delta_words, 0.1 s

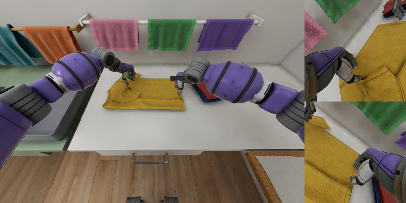R 143 436 430, 0 100 -1, 0 1 100, 32, tips 15 23 124, 21 71 125, 4 70 125, -12 71 121. L -132 436 498, 0 100 0, -50 0 -87, 32, tips 15 -23 124, 21 -70 125, 4 -70 125, -13 -71 122. Base. Head 0 52. Camera 1288, 0 78 62, 100 0 0

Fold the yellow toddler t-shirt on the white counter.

R up 16 away 6 tipaway 0 open 1t500499500i500500500m500501500r500500500 L left 1 up 15 away 4 tipaway 0 open 1t500500500i500500500m500500500r500500500 E500500
